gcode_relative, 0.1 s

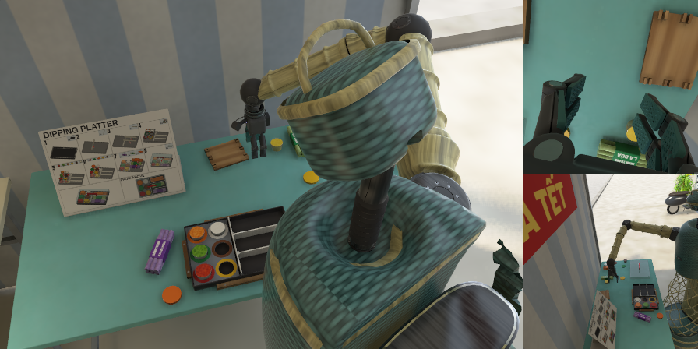R 764 -290 927, 0 1 -100, 92 -39 0, 75. Base. Camera -192 350 2039, 55 -38 -74, -60 -80 -3

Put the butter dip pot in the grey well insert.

G91 G1 X9.8 Y-26.1 Z-2.7
